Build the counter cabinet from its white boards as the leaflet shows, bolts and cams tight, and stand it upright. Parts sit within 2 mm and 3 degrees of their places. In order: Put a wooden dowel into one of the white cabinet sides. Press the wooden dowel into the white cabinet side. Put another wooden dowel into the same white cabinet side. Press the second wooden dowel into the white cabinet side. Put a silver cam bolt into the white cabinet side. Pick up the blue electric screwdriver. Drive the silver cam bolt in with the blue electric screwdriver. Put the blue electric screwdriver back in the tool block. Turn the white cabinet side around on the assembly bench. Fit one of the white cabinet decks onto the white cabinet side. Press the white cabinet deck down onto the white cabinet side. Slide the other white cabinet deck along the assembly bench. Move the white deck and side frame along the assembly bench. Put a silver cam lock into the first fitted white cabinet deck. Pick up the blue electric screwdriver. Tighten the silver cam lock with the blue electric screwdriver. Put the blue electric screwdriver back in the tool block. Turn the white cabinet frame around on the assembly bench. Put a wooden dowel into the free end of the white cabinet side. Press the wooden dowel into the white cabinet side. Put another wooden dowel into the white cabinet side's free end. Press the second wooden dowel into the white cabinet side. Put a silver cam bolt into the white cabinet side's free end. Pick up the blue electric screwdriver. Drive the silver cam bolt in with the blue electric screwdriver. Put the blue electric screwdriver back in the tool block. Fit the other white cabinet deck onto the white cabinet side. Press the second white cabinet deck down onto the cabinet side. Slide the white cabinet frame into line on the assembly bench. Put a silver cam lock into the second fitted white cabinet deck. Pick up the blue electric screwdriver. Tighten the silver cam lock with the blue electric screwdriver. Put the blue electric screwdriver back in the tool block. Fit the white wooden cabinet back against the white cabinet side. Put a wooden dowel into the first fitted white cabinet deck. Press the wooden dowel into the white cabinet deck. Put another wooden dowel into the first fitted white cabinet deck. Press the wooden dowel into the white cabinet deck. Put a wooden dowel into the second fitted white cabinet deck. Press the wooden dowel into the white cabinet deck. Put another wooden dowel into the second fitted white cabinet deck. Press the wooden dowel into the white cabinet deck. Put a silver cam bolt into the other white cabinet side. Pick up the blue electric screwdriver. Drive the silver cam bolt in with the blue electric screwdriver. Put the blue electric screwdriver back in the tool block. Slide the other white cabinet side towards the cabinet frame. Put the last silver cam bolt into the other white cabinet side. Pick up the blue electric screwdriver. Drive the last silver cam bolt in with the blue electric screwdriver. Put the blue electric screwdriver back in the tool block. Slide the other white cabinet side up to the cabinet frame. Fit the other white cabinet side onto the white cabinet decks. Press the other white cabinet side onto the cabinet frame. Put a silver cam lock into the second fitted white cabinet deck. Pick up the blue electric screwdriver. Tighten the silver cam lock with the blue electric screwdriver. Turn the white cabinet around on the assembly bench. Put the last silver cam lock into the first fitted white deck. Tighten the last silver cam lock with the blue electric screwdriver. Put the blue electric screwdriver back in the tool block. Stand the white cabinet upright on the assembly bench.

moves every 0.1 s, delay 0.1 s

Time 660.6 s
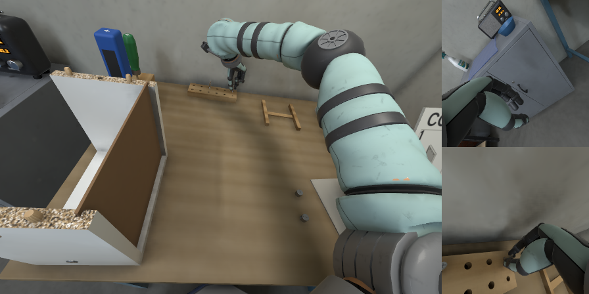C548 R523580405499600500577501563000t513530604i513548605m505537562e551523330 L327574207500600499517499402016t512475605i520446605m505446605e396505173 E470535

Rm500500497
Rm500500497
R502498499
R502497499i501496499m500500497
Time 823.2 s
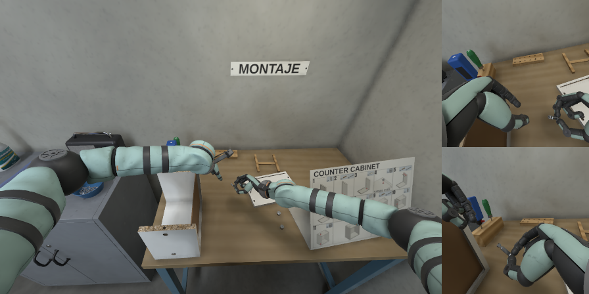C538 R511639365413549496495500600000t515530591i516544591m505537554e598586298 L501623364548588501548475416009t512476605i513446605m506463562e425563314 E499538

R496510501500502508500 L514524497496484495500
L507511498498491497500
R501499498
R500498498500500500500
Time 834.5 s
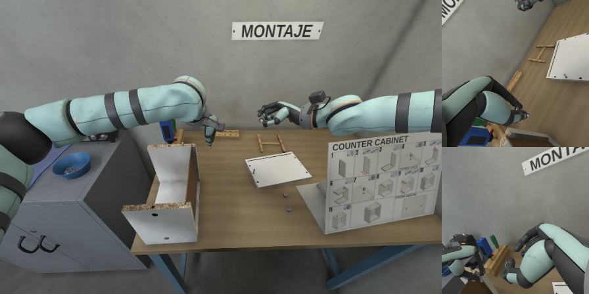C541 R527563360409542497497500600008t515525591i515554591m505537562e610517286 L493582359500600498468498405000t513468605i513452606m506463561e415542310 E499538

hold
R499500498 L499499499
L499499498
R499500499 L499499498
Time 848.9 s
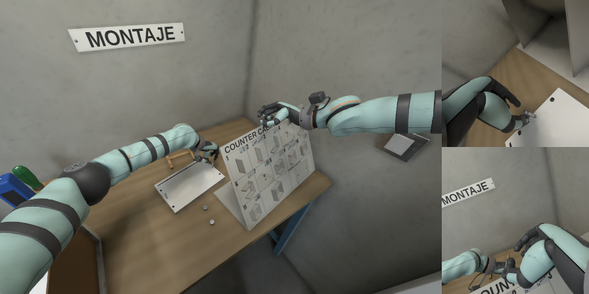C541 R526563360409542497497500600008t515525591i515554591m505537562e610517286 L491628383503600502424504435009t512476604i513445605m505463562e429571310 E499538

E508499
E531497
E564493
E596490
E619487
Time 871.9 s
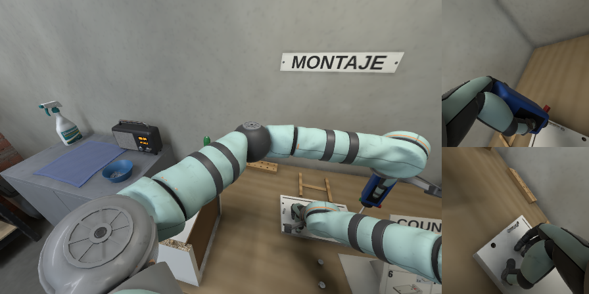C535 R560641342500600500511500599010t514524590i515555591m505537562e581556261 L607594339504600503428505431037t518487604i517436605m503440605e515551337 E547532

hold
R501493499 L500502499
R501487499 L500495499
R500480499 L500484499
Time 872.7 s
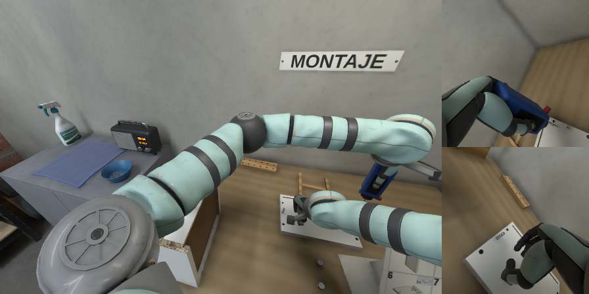C535 R559627341501600502511498599010t514524590i515555591m505537562e583545259 L600584341504600503430505429037t517487604i517436605m503439606e509544341 E547532

R504460478506501498500 L449488522500494500500
R506456472506501498500 L445492524500494500500t499484497i500503500
R509455468506501499500e524466471 L445493524500494501500
R512455465505501499500e521464468 L445494524500494501500
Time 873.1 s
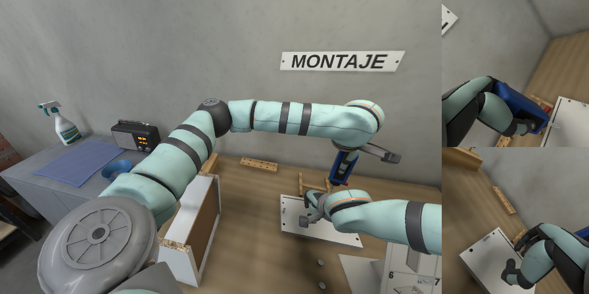C535 R562609330503599512513488598010t514524590i515555591m505537562e593530248 L578580351504600504436505423037t517487604i517436605m503439606e488541350 E547532

R514456463503502499500 L445494523500495501500
R515457464502502500500 L444494523500495501500
R517459464502502500500 L444496524500494501500
R519460463501502500500 L445496524500494501500
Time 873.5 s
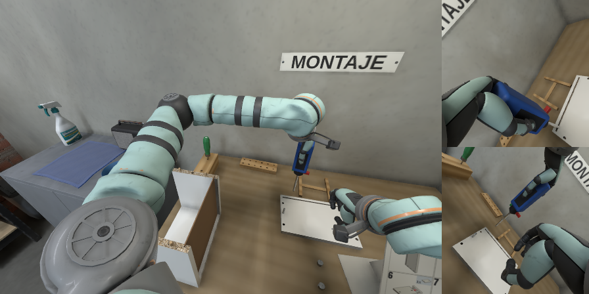C535 R569591315505598517515483597010t514524590i515555591m505537562e601516231 L554580362504600504443506418037t517487604i517436605m503439606e465538354 E547532

R521460463500502500500 L445496524500495501500t500484497
R523462463500503500500e503472451 L445496524500495501500
R525463462500503501500 L444496524500495501500
R526464462499503501500 L444496523500495500500
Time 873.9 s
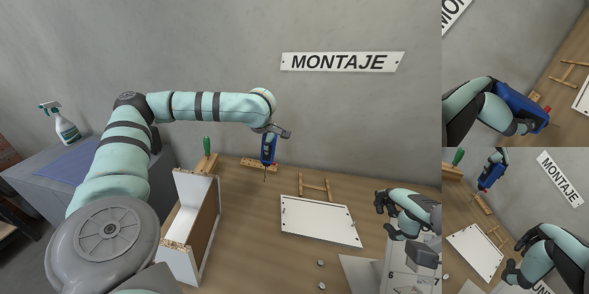C535 R579574300505598518519481596010t514524590i515555591m505537562e604504209 L530579373503600505449505414037t518487604i517436605m503439606e441535350 E547532

R528465463498504501500 L445496523500494500500
R530468463497504501500 L446497523500494501500
R533470463496504501500 L446498523500495501500
R535471464496504502500 L446499524500495500500
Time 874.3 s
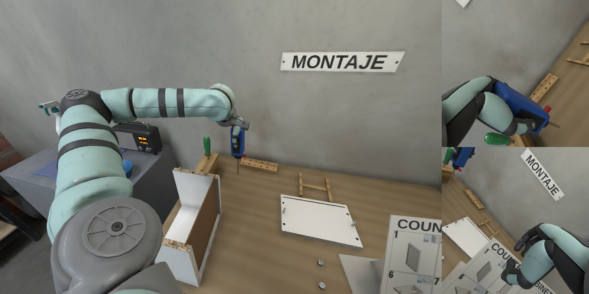C535 R592560284504599515525485596010t514524590i515555591m505537562e603501186 L506579385503600505456505411037t518487604i517436605m504439606e423530339 E547532

R537473464495505502500 L446499524500494500500
R539476464494506502500 L446501523501494501500
R540481466493506502500 L447503522501494501500
R534488472493505502500 L458506518500494500500
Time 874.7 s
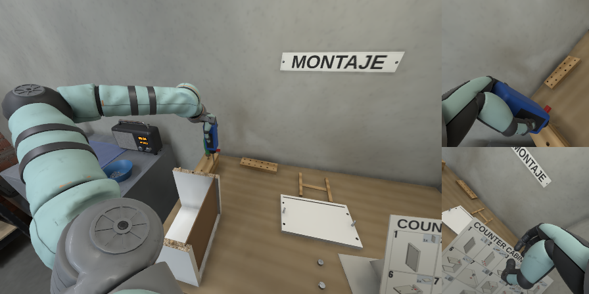C535 R608550269502600507533493594010t514524590i515555591m505537562e602506170 L482580396502600505464506407037t518487604i517436605m504439606e413525329 E547532

R526495480493505502500e498501493 L471508512500494500500
R516499489 L485505506
L495500501
R501499497499501500500 Lt500484497
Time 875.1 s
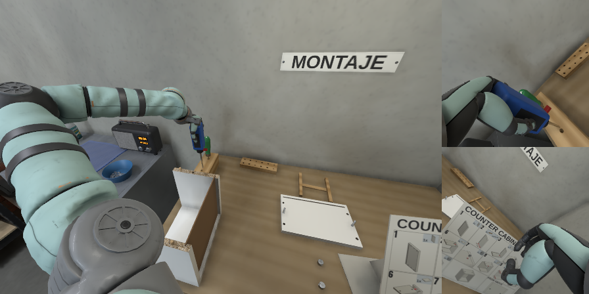C535 R615550264500600501537499593010t514524590i515555591m505537562e602507168 L474583400502600505468505405037t518487604i517436605m504439606e412524326 E547532

R500498497
hold
hold
hold
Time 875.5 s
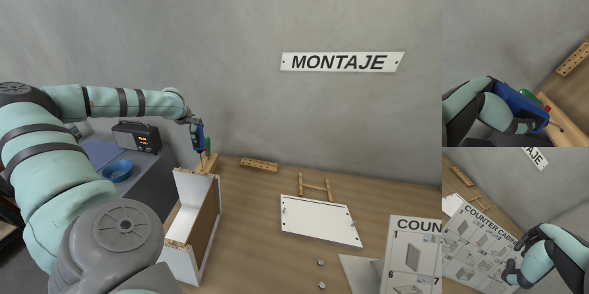C535 R615549264500600500537500593010t514524590i515555591m505537562e602506168 L474583399502600505468506405037t518487604i517436605m504439606e412524326 E547532

hold
R501500499 L501497499
hold
hold
hold
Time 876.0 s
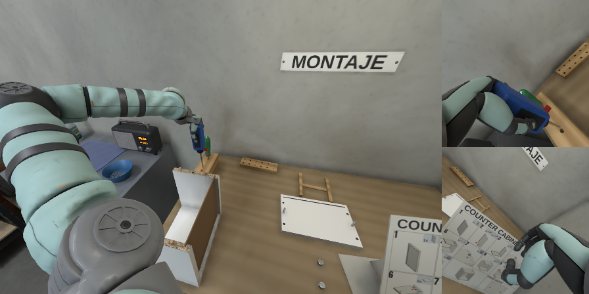C535 R615550264500600500537500593010t514524590i515555591m505537562e602506168 L475583399502600505468505405037t518487604i517436605m504439606e412524326 E547532

L499499498499500502500
L498501498498500503500
L499500498
hold
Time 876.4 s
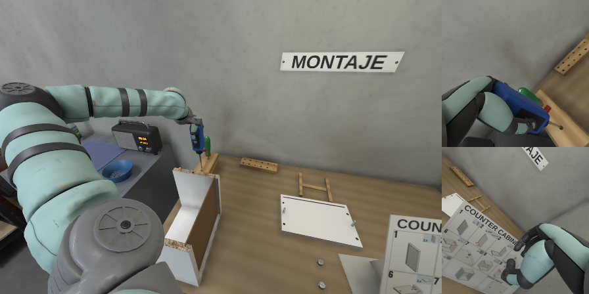C535 R615550264500600500537500593010t514524590i515555591m505537562e602506168 L474584399499600503468503405037t518487604i517436605m504439606e413524327 E547532

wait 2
L499498498
L499499498
L500500498
L500501498
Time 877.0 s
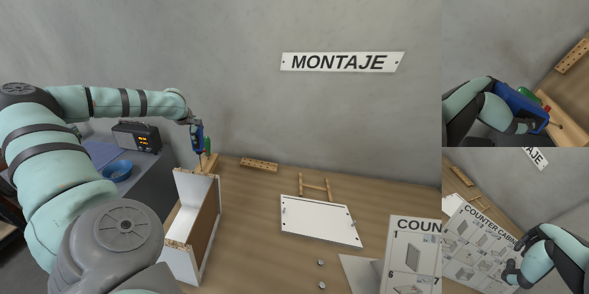C535 R615550264500600500537500593010t514524590i515555591m505537562e602506168 L474585399499600503468503405037t518487604i517436605m504439606e413524327 E547532

L500502499
L500502498
L500501498
L500500498
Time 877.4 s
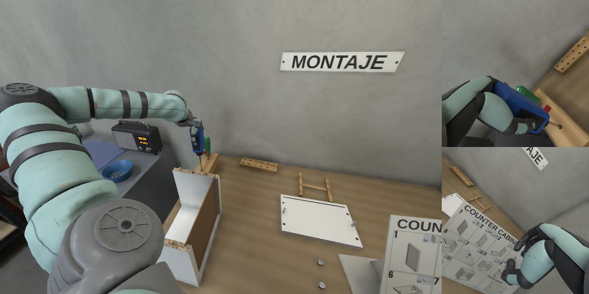C535 R615550264500600500537500593010t514524590i515555591m505537562e602506168 L474587399499600503468503405037t519487604i517436605m504439606e413524328 E547532

L500499498
hold
hold
L500506498
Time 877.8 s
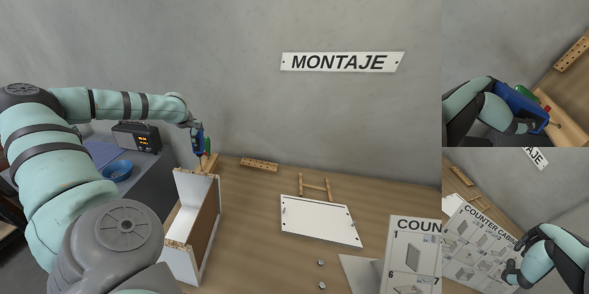C535 R615550264500600500537500593010t514524590i515555591m505537562e602506168 L474588399499600503468503405037t519487604i517436605m504439606e413524328 E547532

L500516498
L500519499
L499519499
L500519498
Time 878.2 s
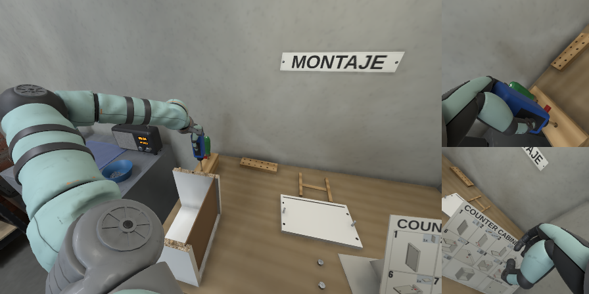C535 R615550264500600500537500593010t514524590i515555591m505537562e602506168 L474595399499600503468503405037t519487604i517436605m504439606e414526330 E547532

L500518497
L500509498
L500501498
hold
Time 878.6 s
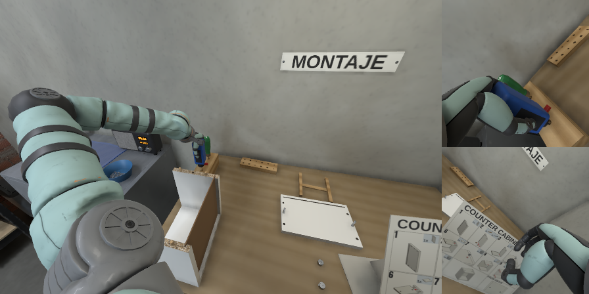C535 R615550264500600500537500593010t514524590i515555591m505537562e602506168 L474602399499600503468503405037t519487604i517436605m504439606e415528332 E547532

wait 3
Lt500492499i500502500m500506498
Lt499500500i500500501m500501500
Lt500501500i500499500m500499500
L500498498t500501500i500498500m500498500
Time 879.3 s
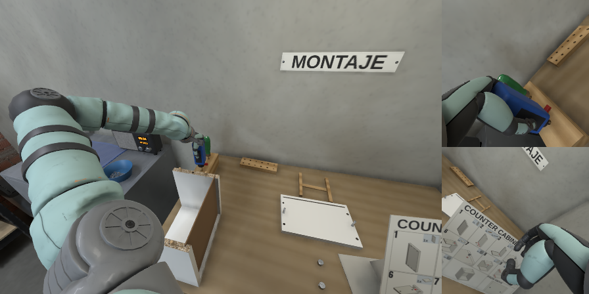C535 R615550264500600500537500593010t514524590i515555591m505537562e602506168 L474602399499600503468503405040t519489604i517435606m503438606e415528332 E547532

Lt500502500i500498500m500498500
Lt500502500i500497500m500497500
Lt498508500i500491500m500489499
Lt495512499i500486499m500487499
Lt494513499i500485499
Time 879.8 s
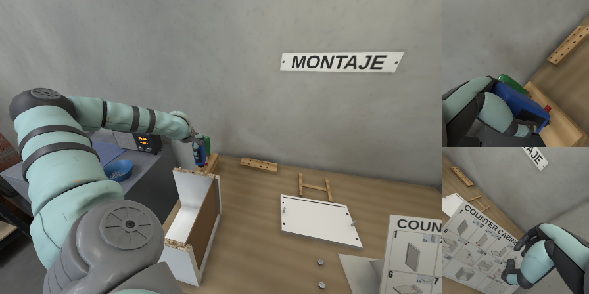C535 R615550264500600500537500593010t514524590i515555591m505537562e602506169 L474602399499600503468503405056t517495604i517426605m503428606e415528332 E547532

Lt495506500i500494500
Lt498499500i500502500
hold
Lt500496500
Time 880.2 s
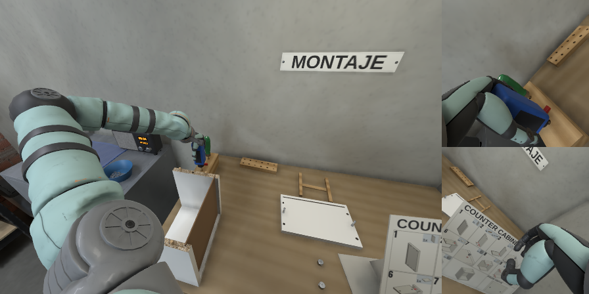C535 R615550264500600500537500593010t514524590i515555591m505537562e602506169 L474602399499600503468503405064t513499604i517422605m503423605e415528332 E547532

hold
L500493499
L500485499
L500475498
L499466498
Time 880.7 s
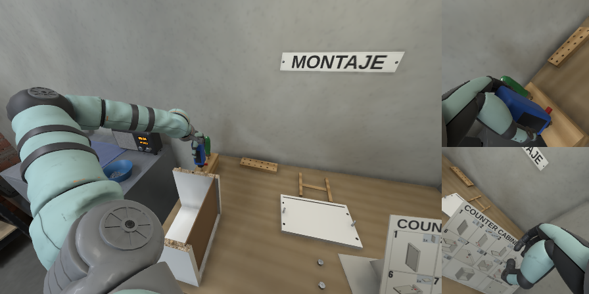C535 R615550264500600500537500593010t514524590i515555591m505537562e602506168 L474598399499600503468503405063t513498604i517423605m503423605e414526330 E547532

L500462499e494497492
L501463499499502501500
L512470499497508503500
L530482499494516505500
